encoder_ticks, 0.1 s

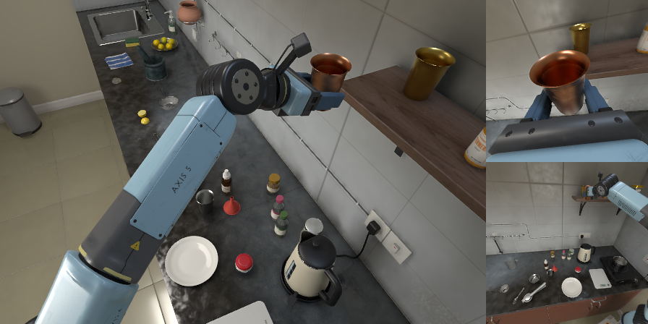R joints -18 9 -2 60 -34 48 -146, 861 107 752, 93 -17 -33, -18 -98 0, 59. Camera 402 -161 1100, 46 49 -74, 75 -66 3
1843,2148,2026,2728,1658,2599,388,59

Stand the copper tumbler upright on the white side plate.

1810,2088,2027,2860,1583,2565,481,50
